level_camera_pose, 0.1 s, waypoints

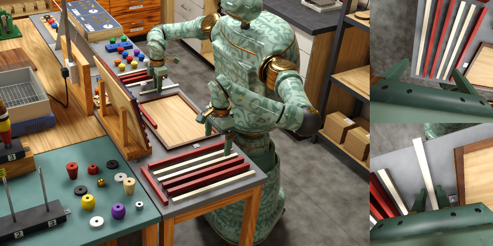R -88 1083 1822, 0 100 0, 46 0 -89, 27. L 140 944 1245, 1 100 1, -47 -1 88, 110. Base. Camera 1101, 2 57 82, 100 -3 0
R478771705500600500546500411027 L535736561501600501453499588110 B500500500

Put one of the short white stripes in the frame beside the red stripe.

R478772706500600500546500411027 L535736561501600503452498588110
